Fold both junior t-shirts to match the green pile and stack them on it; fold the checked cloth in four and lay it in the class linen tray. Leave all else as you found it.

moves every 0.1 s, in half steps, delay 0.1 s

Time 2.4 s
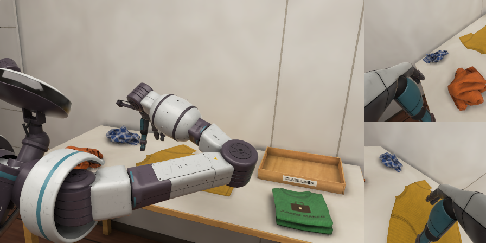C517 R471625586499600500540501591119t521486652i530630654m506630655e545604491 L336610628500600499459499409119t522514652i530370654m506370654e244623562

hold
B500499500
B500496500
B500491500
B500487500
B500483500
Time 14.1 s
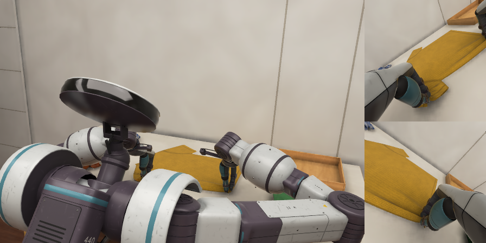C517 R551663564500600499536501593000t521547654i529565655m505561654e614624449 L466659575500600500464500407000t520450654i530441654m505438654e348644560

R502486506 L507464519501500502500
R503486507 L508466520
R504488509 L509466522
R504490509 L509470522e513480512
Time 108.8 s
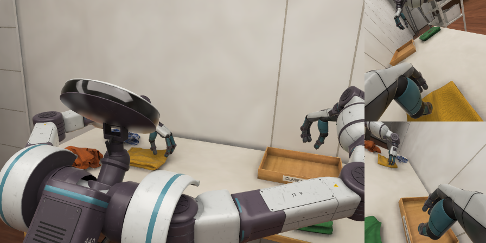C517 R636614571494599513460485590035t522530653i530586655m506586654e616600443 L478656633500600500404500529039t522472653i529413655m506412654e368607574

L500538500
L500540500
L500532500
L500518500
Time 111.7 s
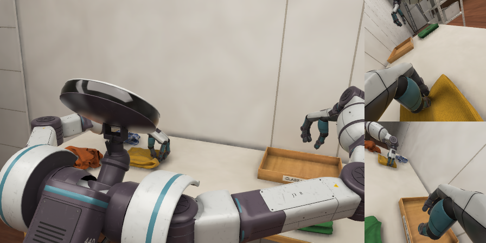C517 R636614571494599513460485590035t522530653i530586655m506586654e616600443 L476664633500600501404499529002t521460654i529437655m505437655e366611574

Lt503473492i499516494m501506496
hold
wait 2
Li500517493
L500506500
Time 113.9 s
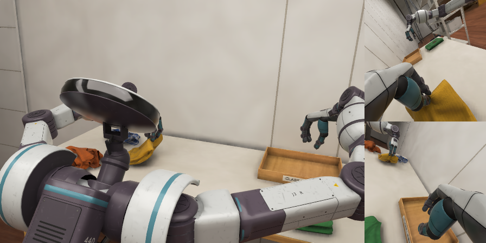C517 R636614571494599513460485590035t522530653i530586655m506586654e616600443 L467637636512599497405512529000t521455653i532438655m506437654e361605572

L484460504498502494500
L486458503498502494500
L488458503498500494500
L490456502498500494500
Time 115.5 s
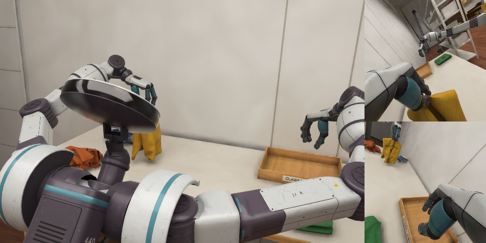C517 R636614571494599513460486590035t522530653i530586655m506586654e616600443 L462598637527596492408528527000t521455653i532438655m506437654e361594571

L520468490499496496500
L518474491499496496500e502486499
L515482494
L509488496499498498500
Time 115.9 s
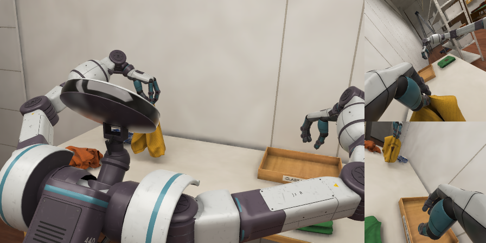C517 R636614571494599513460486590035t522530653i530586655m506586654e616600443 L466592635530595492408531524000t521455653i532438655m506437654e362591571

L506494498499498498500
hold
hold
hold
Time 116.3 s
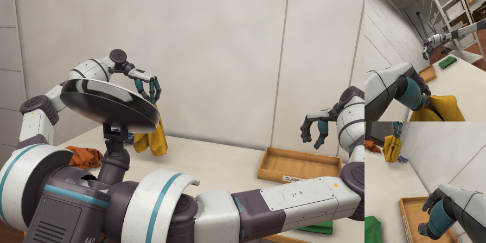C517 R636614571494599513460485590035t522530653i530586655m506586654e616600443 L467591634531595492408532523000t521455653i532438655m506437654e362590571

hold
hold
hold
hold
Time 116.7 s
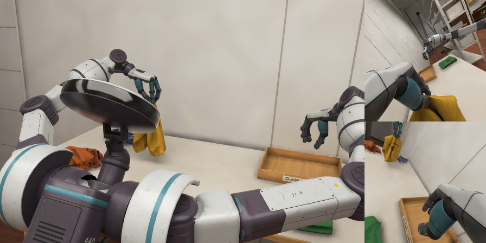C517 R636614571494599513460485590035t522530653i530586655m506586654e616600443 L467591634531595492408532523000t521455653i532438655m506437654e362591571

hold
hold
hold
hold
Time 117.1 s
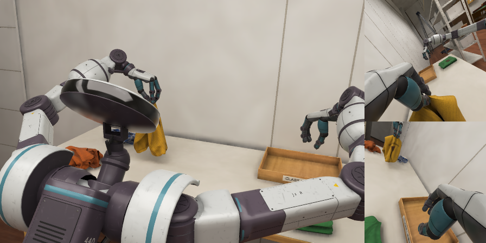C517 R636614571494599513460485590035t522530653i530586655m506586654e616600443 L467591634531595492408532523000t521455653i532438655m506437654e362591571

hold
hold
hold
hold
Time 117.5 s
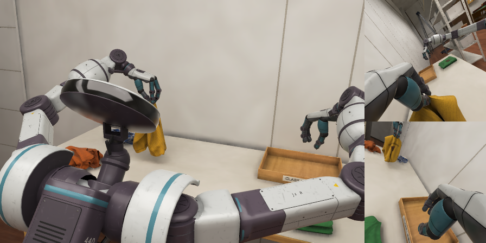C517 R636614571494599513460485590035t522530653i530586655m506586654e616600443 L467591634531595492408532523000t521455653i532438655m506437654e362591571

hold
hold
hold
hold
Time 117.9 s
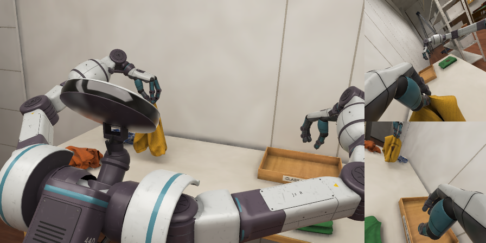C517 R636614571494599513460485590035t522530653i530586655m506586654e616600443 L467591634531595492408532523000t521455653i532438655m506437654e362591571

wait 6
L500498500
L507498501500496500500
L516498502500492500500
L526498505500486500500
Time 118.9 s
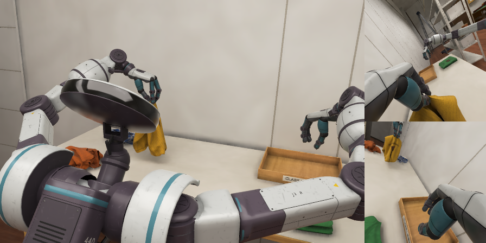C517 R636614571494599513460486590035t522530653i530586655m506586654e616600443 L468591634531595492408532522000t521455653i532438655m506437654e362590571

L533498508500482500500
L541496511501478497500
L548496513501474497500t503477492e499490498
L550498512501474497500e500484496
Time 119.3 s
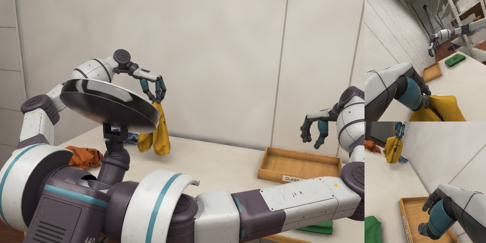C517 R636614571494599513460486590035t522530653i530586655m506586654e616600443 L475590636532595496406532510000t521455653i532438655m506437654e363590571

L548498513501474497500e504486499
R500500500 L548498513502472499500
L547498516502472499500
L546500514501472497500
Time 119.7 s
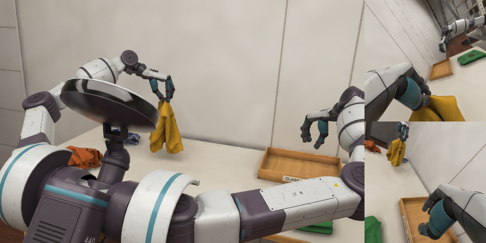C517 R636614571494599513460486590035t522530653i530586655m506586654e616599443 L486590640532595502406532491000t521454653i532438655m506437654e365586571

L547498516503472497500
L545498516503472497500
L545500514501472497500e514472497
L543500515502472499500e517464495
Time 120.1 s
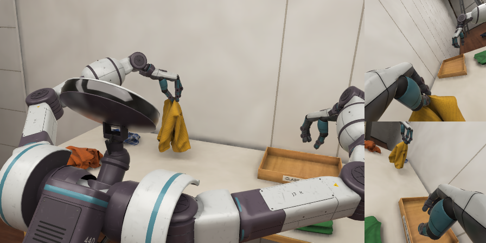C517 R636614571494599513460486590035t522530653i530586655m506586654e616599443 L496590644532594509410533472000t521454653i532438655m506437654e368583571

L543498517504472499500
L543498517503472497500
L542502518502472499500
L542502518502472499500
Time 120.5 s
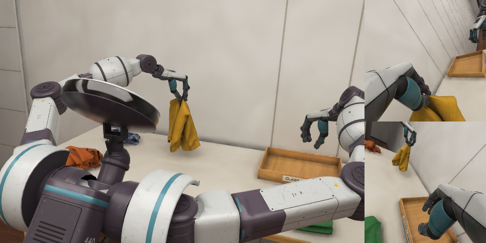C517 R636614571494599513460485590035t522530653i530586655m506586654e616600443 L505590648530594516418534455000t521454653i532438655m506437654e373576571

L542502518504472499500
L540502518504472499500
L541504520502472499500
L539504521502472499500e549490504
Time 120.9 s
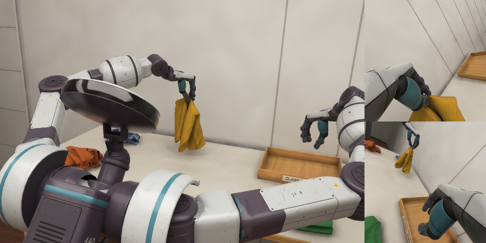C517 R636614571494599513460486590035t522530653i530586655m506586654e616600443 L514590652527594522429535439000t521454653i532438655m506437654e382569570

L541506520504472499500e549496504
L539506521504472499500e554486500
L539504521502472499500
L536504520503472501500
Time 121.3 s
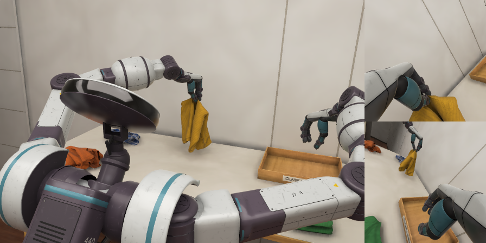C517 R636615571494599513460486590035t522530653i530586655m506586654e616600443 L522591657523593528443536426000t521454653i532438655m506437654e393567571

L536508520503472501500
L532508520502476499500
L525508518502480499500
L516504513503484501500
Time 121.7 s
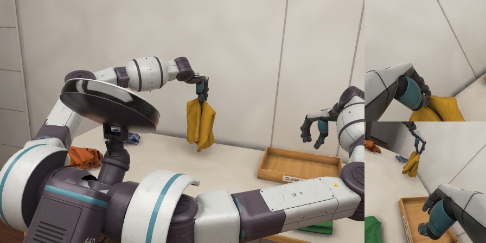C517 R636614571494599513460485590035t522530653i530586655m506586654e616600443 L530593661517593532458536417000t521454653i532438655m506437654e406565570

L514502507503488501500
hold
hold
hold
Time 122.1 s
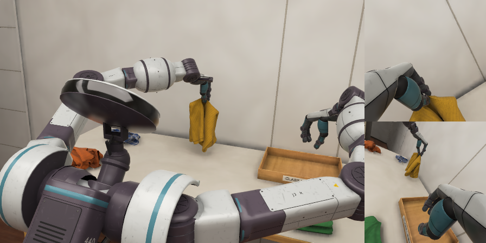C517 R636614571494599513460486590035t522530653i530586655m506586654e616600443 L533593663514593534465537414000t521454653i532438655m506437654e413565570

hold
hold
hold
hold
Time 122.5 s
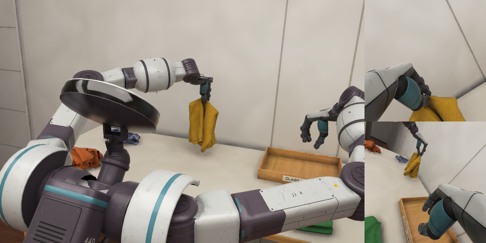C517 R636614571494599513460485590035t522530653i530586655m506586654e616600443 L532593663514593535465537414000t521454653i532438655m506437654e412564570

hold
hold
hold
hold
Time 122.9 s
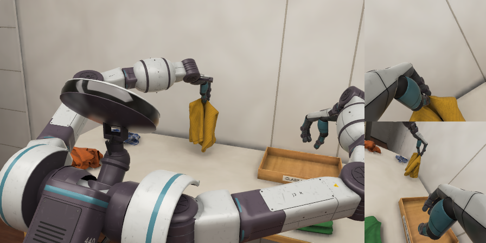C517 R636614571494599513460485590035t522530653i530586655m506586654e616600443 L533593663514593535465537414000t521454653i532438655m506437654e412564570

hold
hold
hold
hold
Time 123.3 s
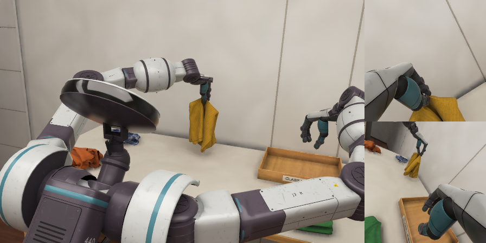C517 R636614571494599513460485590035t522530653i530586655m506586654e616600443 L533593663514593535465537414000t521454653i532438655m506437654e412564570

hold
hold
hold
hold
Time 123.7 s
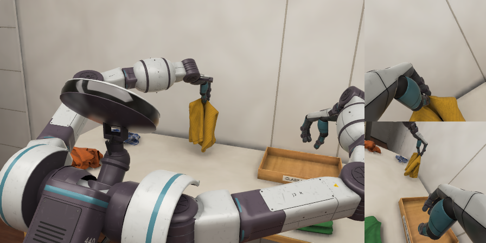C517 R636614571494599513460485590035t522530653i530586655m506586654e616600443 L533593663514593535465537414000t521454653i532438655m506437654e412564570

hold
hold
hold
hold
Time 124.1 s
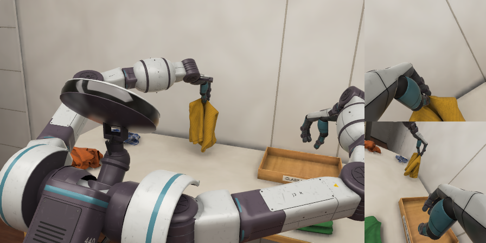C517 R636614571494599513460485590035t522530653i530586655m506586654e616600443 L533593663514593535465537414000t521454653i532438655m506437654e412564570

hold
hold
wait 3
L499506498500498500500
L500514494
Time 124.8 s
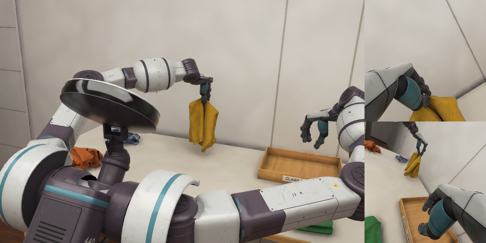C517 R636614571494599513460485590035t522530653i530586655m506586654e616600443 L533593663514593535465537414000t521454653i532438655m506437654e412564570

L498522490498498501500e498498501
L497526488496496501500e497496499
L497528482496494501500
L495534476496496501500
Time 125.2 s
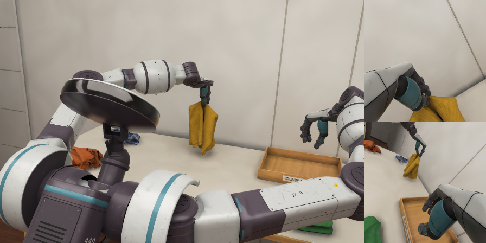C517 R636614571494599513460486590035t522530653i530586655m506586654e616600443 L532598662513593534467536413000t521454653i532438655m506437654e412564570

L491536473496496501500
L491534471498496501500
L488532464
L486528460500498500500e476494499
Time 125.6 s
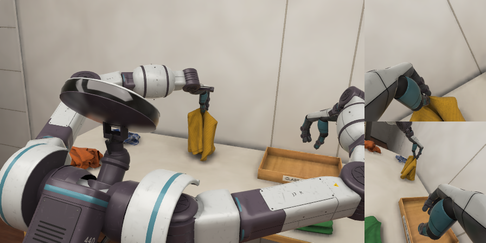C517 R636614571493599513460485590035t522530653i530586655m506586654e616599443 L531605656511594533469534411000t521454653i532438655m506437654e409566571

L483524457e473492498
L482522455498498501500
L482526455e472512505
L484526455e470528510
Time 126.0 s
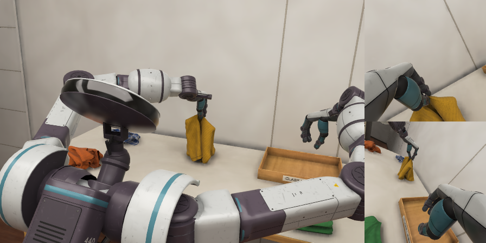C517 R636614571493599513460485590035t522530653i530586655m506586654e616600443 L527611646511594533471535411000t521454653i532438655m506437654e402565571

L485528457
L485528458
L485526458500500500500
L487530458
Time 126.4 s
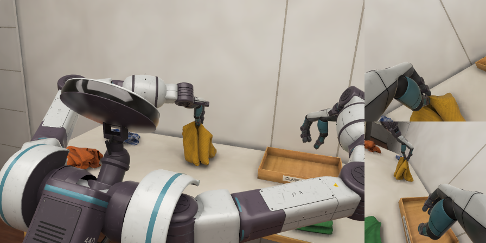C517 R636614571493599513460485590035t522530653i530586655m506586654e616600443 L524617637511594533471535411000t521454653i532438655m506437654e396570572

L486532460500500500500
L486532460501500502500e487500499
L488530460503500501500
L488530460
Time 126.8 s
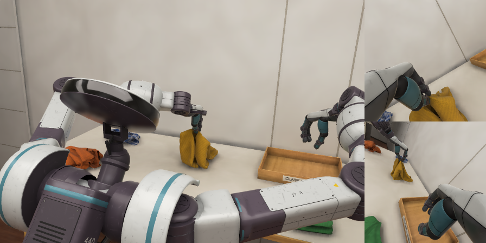C517 R636614571493599513460485590035t522530653i530586655m506586654e616600443 L521624628511593534471536411000t521454653i532438655m506437654e392571572

L486534460500500500500
L486532460502500499500e490510502
L488532460e492506501
L488534460502500499500e492506501
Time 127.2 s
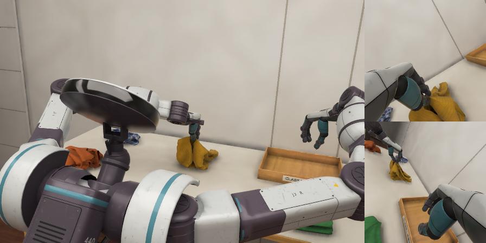C517 R636614571493599513460485590035t522530653i530586655m506586654e616600443 L518630619512593536471538412000t521454653i532438655m506437654e389574573

L486534460
L487536462
L487534462502498499500
L487534462e499510503
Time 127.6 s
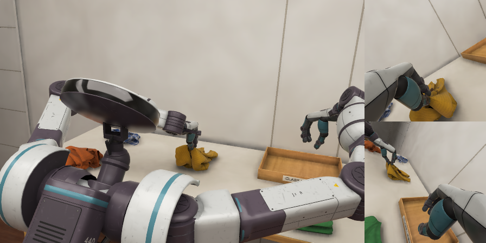C517 R636614571493599513460485590035t522530653i530586655m506586654e616600443 L515638610512592537471539413000t521454653i532438655m506437654e387576573

L489534461503500501500e499506503
L488532460503500501500e501512504
L488532460502500499500e501512504
L486534460502500499500e501514504
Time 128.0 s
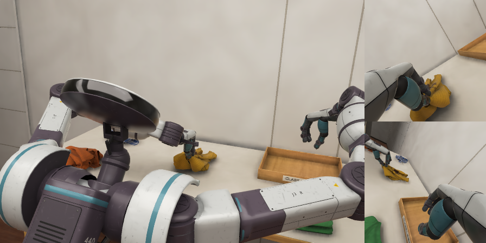C517 R636614571494599513460485590035t522530653i530586655m506586654e616600443 L513645602513591539472541413000t521454653i532438655m506437654e387579574

L486530460502500499500e503512503
L487530458502500499500e504516505
L487528458e506514504
L485530458503500501500e509514505
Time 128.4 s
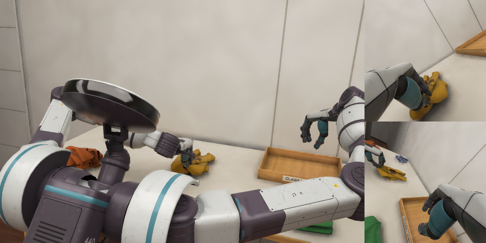C517 R636614571494599513460485590035t522530653i530586655m506586654e616600443 L510651593514590541472543414000t521454653i532438655m506437654e387582575

L486528460e510510503
L488522464502500499500e510508503
L490522470e509510505
L493512477
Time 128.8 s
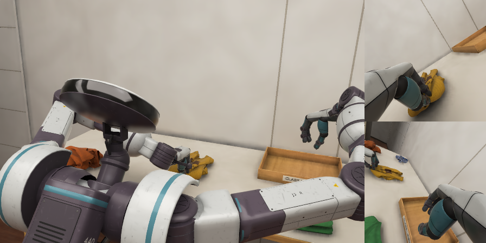C517 R636615571494599513460486590035t522530653i530586655m506586654e616600443 L507658584514589543472545415000t521454653i532438655m506437654e388585576

L492512480
L495508487
L498506494502500499500
L499502498
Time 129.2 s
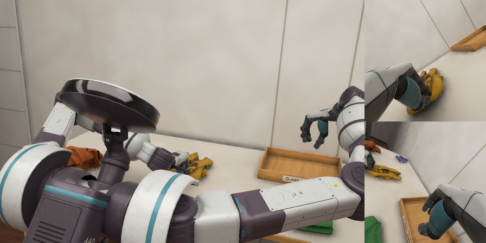C517 R636614571494599513460485590035t522530653i530586655m506586654e616600443 L505660580514589543472545415000t521454653i532438655m506437654e389586576

hold
hold
hold
L500498500496500501500t503481493i497513495m500504497
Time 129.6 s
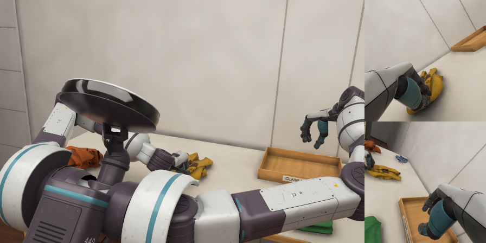C517 R636614571494599513460485590035t522530653i530586655m506586654e616600443 L505660580514589544472546416000t521454653i532438655m506437654e390586576

L500496500493500503500t502495497i498498499m500494499
L500494500493500503500t501510500i499484501m500486500
L499492498493502503500t501516500i499476501m500481501
L500492500493502503500t501517501i499476498m500483501
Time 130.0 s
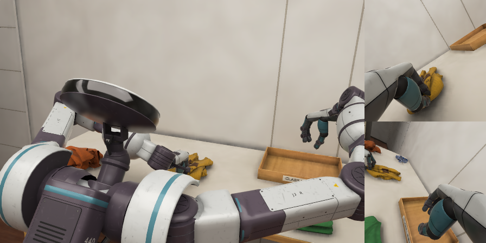C517 R636614571494599513460485590035t522530653i530586655m506586654e616600443 L505659579513591539471542414007t521457652i530431656m506428654e389586576

L498494501493502503500t500510500i500487498
L500498500494500502500t500503500i500497499
Lm500499500
hold
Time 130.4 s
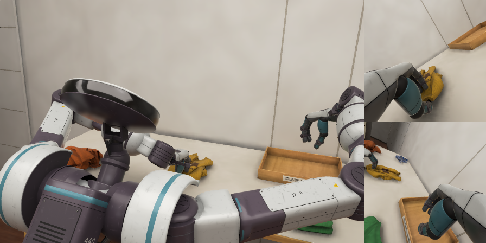C517 R636614571494599513460485590035t522530653i530586655m506586654e616600443 L505658579511593535470537412036t521470653i530414654m506414654e387585576

hold
hold
R487498505500502500500e501500502 L498490501496502501500e490486496
R473498513e499498498 L495478504493504503500e475476493
R454496521499504498500 L495462509486508503500e467476487
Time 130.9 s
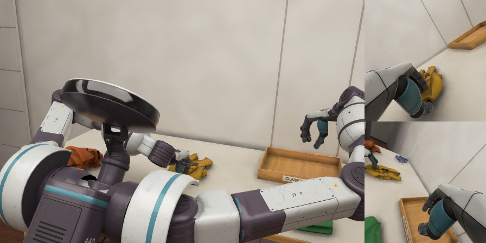C517 R636614571493599513460486591035t522530653i530586655m506586654e616600443 L505658579511593534469536412036t521470653i530414654m506414654e386584575

R440496526499508498500 L494454511483510505500e455472486
R428498531499508498500 L491454516483510507500
R425500532500508500500 L490458519485510506500
R424498535500508500500 L491466521488510503500
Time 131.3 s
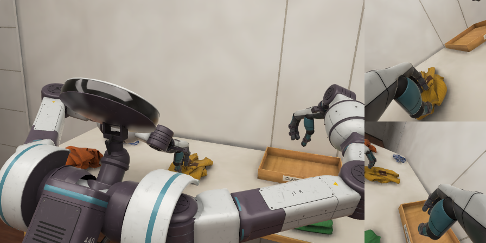C517 R623614577495599512464487593035t522530653i530586655m506586654e616599443 L504649581509597523462525411035t521470653i530414654m506414654e379578572

R421502534500510500500e497492514 L491472525490508502500
R421506534500510500500e495488515 L492478529493508503500e477490490
R423510533497510499500e494492522 L493478535494508502500
R423514533497510499500e493494525 L495478536496508501500
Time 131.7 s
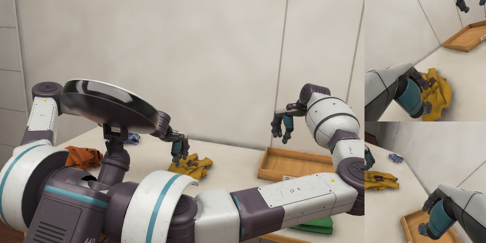C517 R606614584497599512471488595035t522530653i530586655m506586654e615597446 L502643586508599515456517412035t521470653i530414654m506414654e372576570

R421518534497510499500e492492527 L493484542496506501500
R424516535498510501500e490492530 L495484545496506501500
R423518533497508499500e488490535 L495486545496506501500
R423522533497510499500e487492533 L495488545496506501500
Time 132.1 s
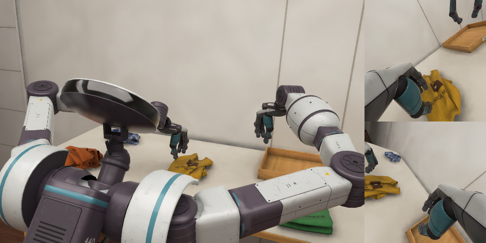C517 R589618591498599510479490597035t522530653i530586655m506586654e613595453 L500639595507599511451513414035t521470653i530414654m506414654e368575569

R423522533497510499500e485494538 L495488547498506501500
R427526532497510499500e484496541 L493492548498506501500
R427526534498510501500e482492542 L493496546496506501500
R427528534498508501500e480492542 L492498544497506503500
